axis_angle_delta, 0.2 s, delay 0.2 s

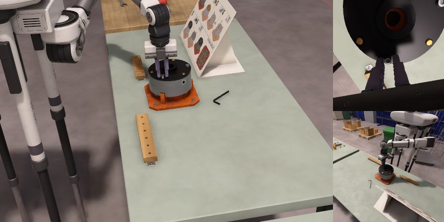R 563 43 133, 0 0 -100, 100 5 0, 17. Base. Camera 661 -1490 976, -5 83 -55, 100 2 -6

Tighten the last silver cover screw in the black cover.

position: 0.0 0.0 0.0; rotation: 0.01 0.03 -1.00 1.0; gripper: 0.0
base: 0.0 0.0 0.0
